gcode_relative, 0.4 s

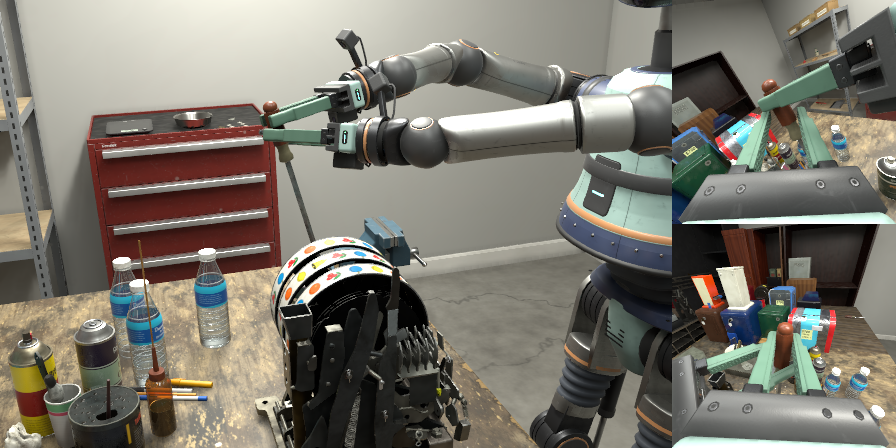R 754 41 1325, 95 26 -18, 24 -96 -14, 22. L 745 47 1299, 73 -68 -5, -66 -68 -32, 38. Camera 941 1044 1540, -25 -90 -35, -96 28 -2

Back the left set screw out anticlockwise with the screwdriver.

T1 G91 G1 X-0.5 Y-0.2 Z-0.1 A0.2 B-0.2 C0.3 S0.5
T2 G91 G1 X0.3 Y-0.4 Z-1.5 A-3.6 B5.5 C-0.4 S37.3
